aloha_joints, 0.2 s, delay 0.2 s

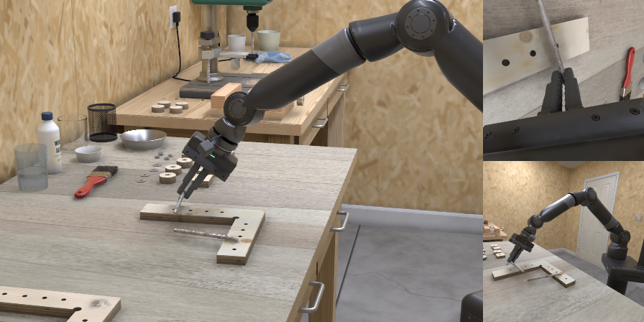R joints -21 46 20 79 -3 24 -112, 691 480 899, 33 47 -82, 47 67 58, 7. Camera -787 1224 1454, 82 -49 -28, -51 -86 0
[-0.369, 0.812, 0.350, 1.372, -0.045, 0.415, -1.951, 0.06]

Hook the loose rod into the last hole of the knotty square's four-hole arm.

[-0.621, 0.981, 0.160, 0.864, -0.115, 1.116, -1.705, 0.00]
